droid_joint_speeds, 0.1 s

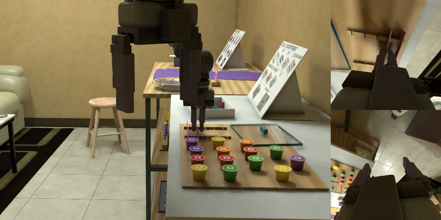R joints 82 25 -107 65 -69 2 131, 578 -213 279, 0 0 -100, 0 -100 0, 94. L joints -48 0 10 103 -13 -55 -34, 88 294 34, 1 0 -100, -62 -78 0, 14. Torso joints 679. Base. Camera 1000 -517 389, -78 58 -24, 60 80 1

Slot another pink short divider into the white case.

[0.00, 0.00, 0.00, 0.01, 0.00, 0.00, 0.00, 0.00, 0.01, 0.01, 0.00, -0.03, 0.01, 0.03, 0.00, 0.85, -0.001, 0.000, 0.000, 0.00]
